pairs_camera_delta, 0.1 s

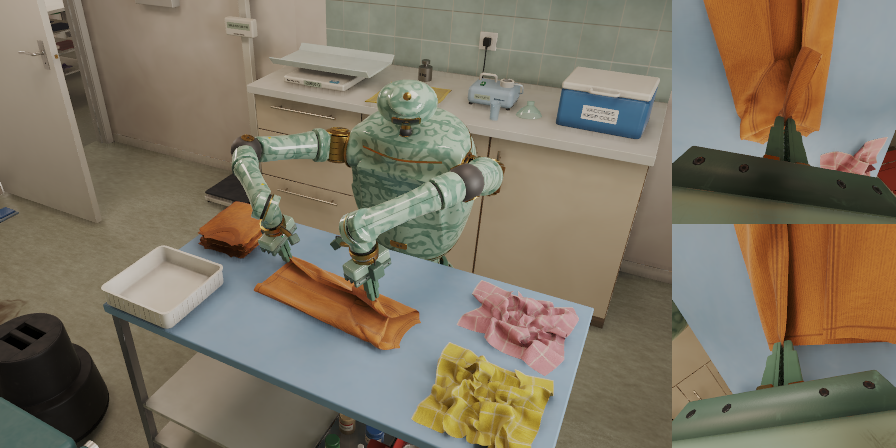R -142 93 1691, 20 66 72, -52 70 -50, 3. L 91 173 1450, 18 79 58, 77 -48 41, 3. Base. Camera 1001, -2 -85 -52

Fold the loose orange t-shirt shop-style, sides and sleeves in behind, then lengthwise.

R: position x=-1 y=+5 z=-1 rotation rx=+1.0 ry=+0.4 rz=-0.7 grip=+1 | L: position x=-6 y=+18 z=-1 rotation rx=+0.9 ry=+2.9 rz=+1.8 grip=-1 | base forward=+0 left=+0 turn_left=+0.0
